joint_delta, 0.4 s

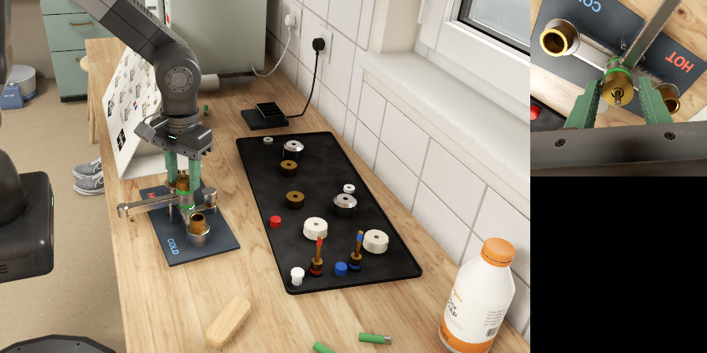R joints 5 28 106 0 45 133, 434 -101 102, 0 0 -100, -66 75 0, 41. Torso joints 542. Base. Camera 299 -918 670, 29 78 -56, 95 -32 4

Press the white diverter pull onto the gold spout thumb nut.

R501479489500532501500 B500500500
